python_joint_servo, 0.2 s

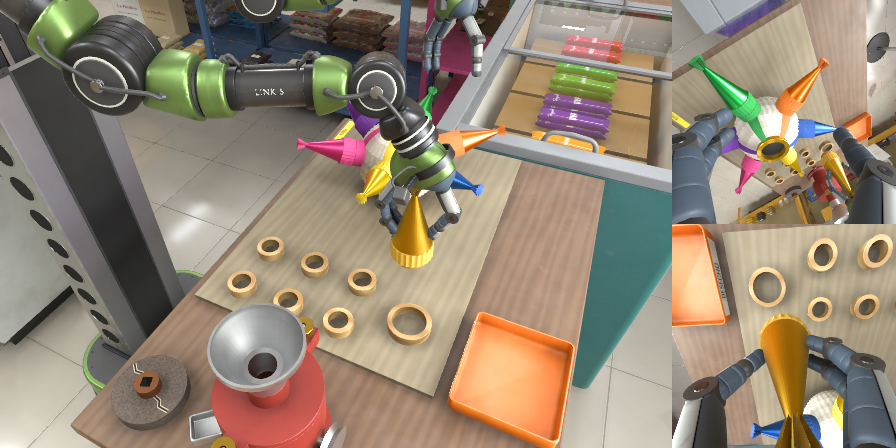R joints -21 37 57 -16 -56 -157, 714 -4 162, 0 -2 -100, -100 -4 0, 40, tips 0 -27 144, 12 31 147, -12 29 146. L joints 27 26 85 51 -83 129, 651 366 250, 16 -27 -95, 81 -51 28, 110, tips 0 64 145, 12 -63 146, -12 -63 146. Torso joints 800. Base. Camera 857 -540 688, -34 64 -69, 90 44 -3
right.servo_j([-0.370, 0.642, 0.986, -0.273, -0.972, -2.735])
right.gripper.move(0.040)
right.move_thumb(0.000, -0.027, 0.144)
right.move_index(0.012, 0.031, 0.147)
right.move_middle(-0.012, 0.029, 0.146)
left.servo_j([0.469, 0.448, 1.477, 0.888, -1.446, 2.255])
left.gripper.move(0.110)
left.move_thumb(0.000, 0.064, 0.145)
left.move_index(0.012, -0.063, 0.146)
left.move_middle(-0.012, -0.063, 0.146)
torso.move(0.800)
base.move(0.000, 0.000, 0.000)

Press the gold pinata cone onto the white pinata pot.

right.servo_j([-0.479, 0.643, 1.070, -0.315, -1.078, -2.672])
right.gripper.move(0.025)
right.move_thumb(0.000, 0.001, 0.132)
right.move_index(0.012, 0.004, 0.138)
right.move_middle(-0.012, 0.003, 0.138)
left.servo_j([0.469, 0.448, 1.478, 0.888, -1.445, 2.255])
left.move_thumb(0.000, 0.065, 0.145)
